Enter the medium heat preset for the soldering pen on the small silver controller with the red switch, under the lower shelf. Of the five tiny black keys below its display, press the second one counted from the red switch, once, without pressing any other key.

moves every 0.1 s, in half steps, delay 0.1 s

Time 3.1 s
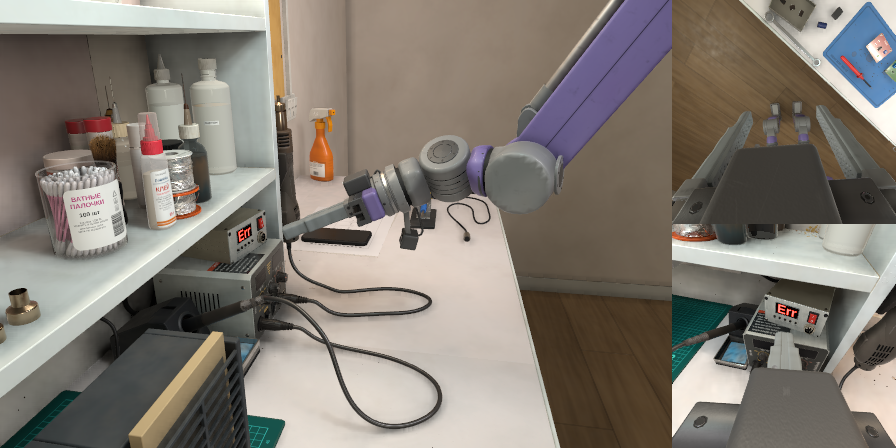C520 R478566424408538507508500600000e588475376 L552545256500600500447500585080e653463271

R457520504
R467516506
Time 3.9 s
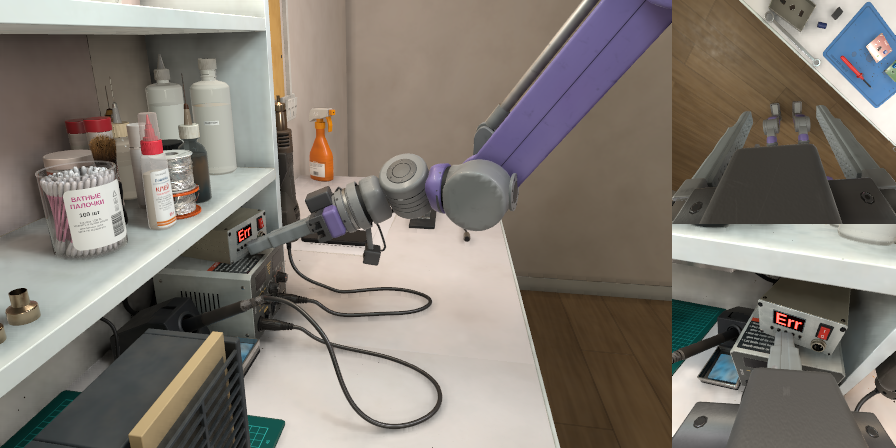C520 R466571425408538507508500600000e580482378 L552545256500600500447500585080e653463271

R495504503500500500500
hold
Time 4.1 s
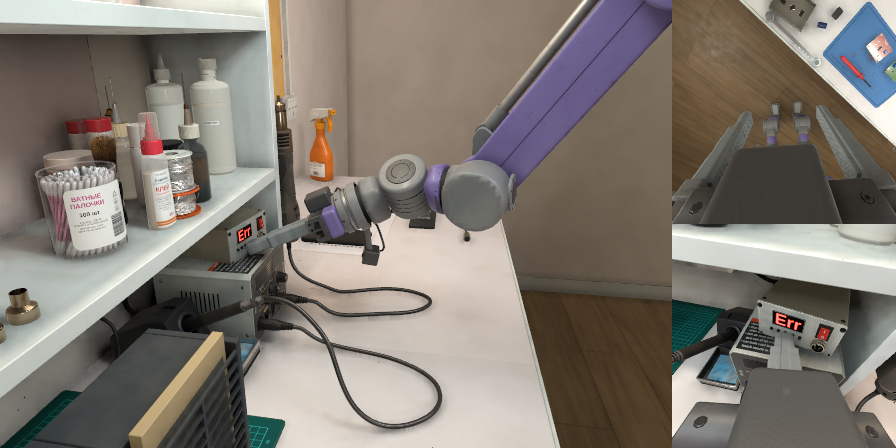C520 R466571425408537507508500600000e580482379 L552545256500600500447500585080e653463271

hold
R496504502
R508498498
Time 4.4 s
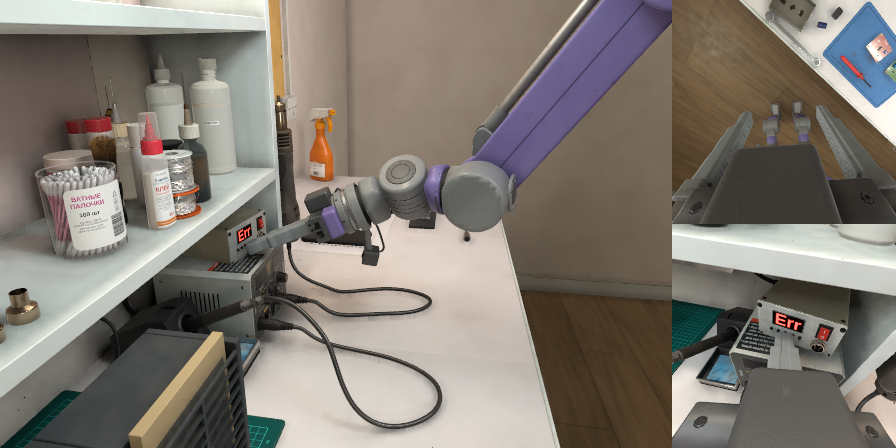C520 R466571425407537507508500600000e580482379 L552545256500600500447500585080e653463271

R524488494
R546474492
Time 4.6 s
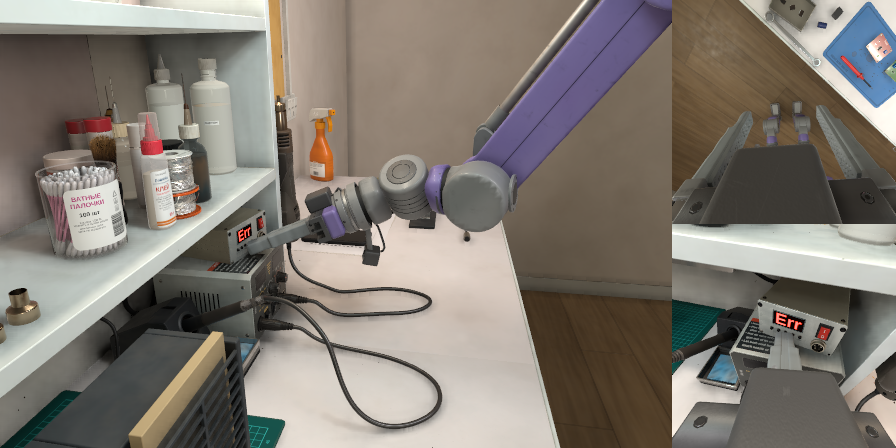C520 R466571425408537507508500600000e580481378 L552545256500600500447500585080e653463271

R564464489500500500540
R574462491500500500540
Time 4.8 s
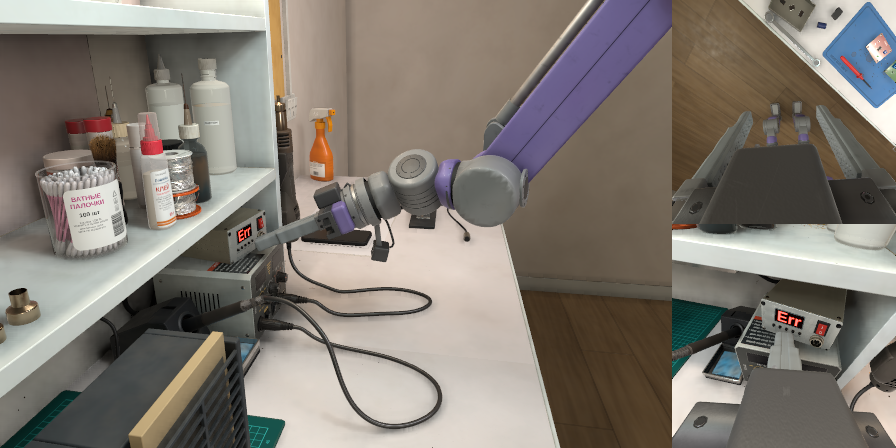C520 R471569424408538508508500600000e584478377 L552545256500600500447500585080e653463271

R575462493500500500540
R567464495500500500540
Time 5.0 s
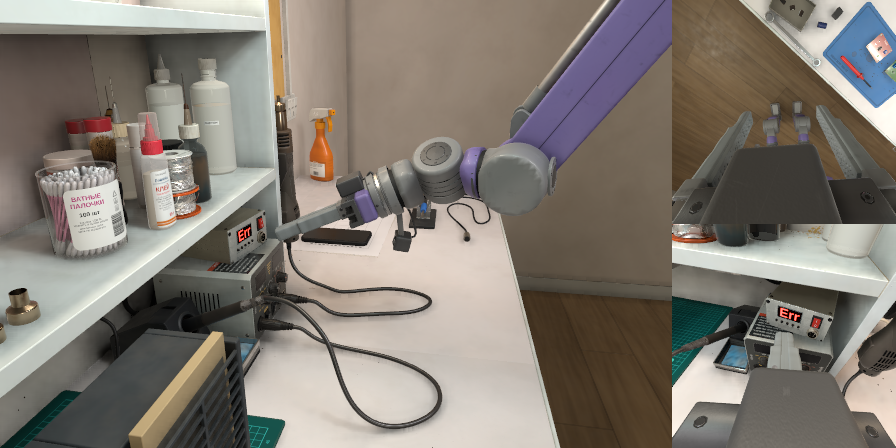C520 R479564423408538508508500600001e589473375 L552545256500600500447500585080e653463271

R560470494500500500540
R547476496500500500540
